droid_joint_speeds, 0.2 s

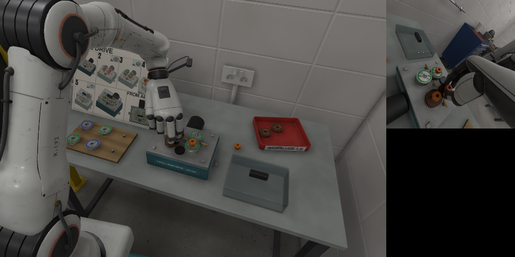R joints 6 25 96 -58 115 114, 491 -144 122, -5 -2 -100, -89 -45 6, 15, tips 23 45 176, 34 81 178, 8 83 178, -14 60 80, -31 60 72. Torso joints 483. Base. Camera -69 -294 699, 72 10 -68, 18 -98 4

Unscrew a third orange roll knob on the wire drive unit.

[-0.36, -0.66, 0.95, -0.30, -1.35, -0.54, 1.00, 0.000, 0.000, 0.000, 0.000, 0.000, 0.000, 0.000, 0.000, 0.000, 0.002, 0.007, -0.004, 0.000, 0.000, 0.000, 0.000, 0.000, 0.000, 0.00]
